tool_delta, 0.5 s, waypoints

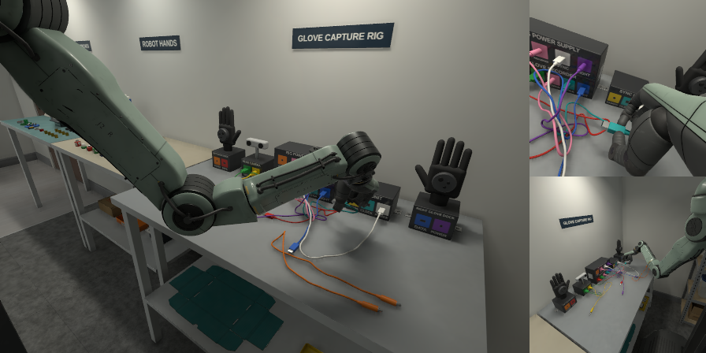R 219 381 660, -18 96 24, 73 -3 69, 0, tips 22 47 128, 23 76 130, 8 54 76, -14 52 68. Base. Camera 467, 0 40 92, 100 -1 0

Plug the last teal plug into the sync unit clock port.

R489540504475496576500t505523485i505477487m500499500r500500500 B500500500
